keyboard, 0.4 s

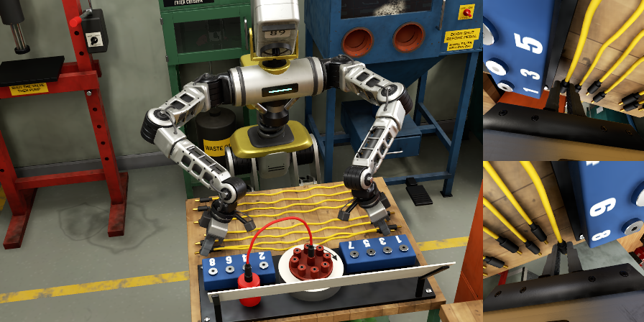R -166 1127 1160, -42 90 -10, 0 -11 -99, 14. L 339 1125 1210, 41 91 3, -19 6 98, 14. Base. Camera 1168, -3 58 81, 100 6 0

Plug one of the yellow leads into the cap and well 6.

R> d6 r32 s8 k11 e14 l21 x14 L> a23 r44 s36 k9 q7 j21 x14
